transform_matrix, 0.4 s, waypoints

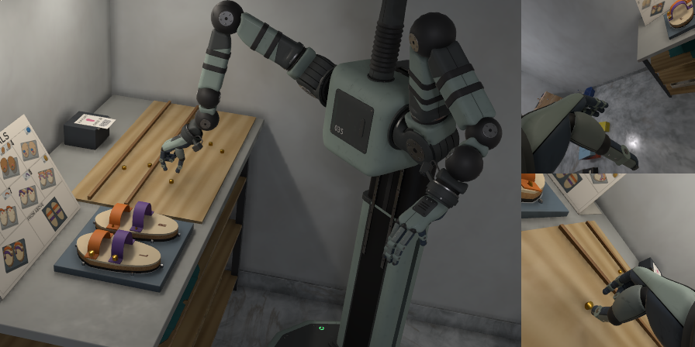R 393 -451 62, -1 -1 -100, 71 -70 0, 14, tips 12 21 105, 13 58 106, 6 37 62, -8 34 56. L 326 414 298, -1 -1 -100, -100 -1 1, 81, tips 13 10 103, 18 -89 104, 3 -90 105, -11 -90 102. Base. Camera 1247 1149 1051, -52 -71 -48, -83 55 9
right matrix: 0.704 0.710 -0.006 0.393 0.710 -0.704 -0.006 -0.451 -0.008 0.000 -1.000 0.062; gripper: 0.014; thumb: 0.012 0.021 0.105; index: 0.013 0.058 0.106; middle: 0.006 0.037 0.062; ring: -0.008 0.034 0.056
left matrix: 0.009 -1.000 -0.006 0.326 -1.000 -0.009 -0.010 0.414 0.010 0.007 -1.000 0.298; gripper: 0.081; thumb: 0.013 0.010 0.103; index: 0.018 -0.089 0.104; middle: 0.003 -0.090 0.105; ring: -0.011 -0.090 0.102
base: 0.000 0.000 0.000

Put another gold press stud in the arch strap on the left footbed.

right matrix: 0.704 0.710 0.002 0.388 0.710 -0.704 -0.004 -0.456 -0.002 0.004 -1.000 0.050; index: 0.012 0.058 0.106
left matrix: 0.010 -1.000 -0.007 0.328 -1.000 -0.010 -0.010 0.416 0.010 0.007 -1.000 0.297
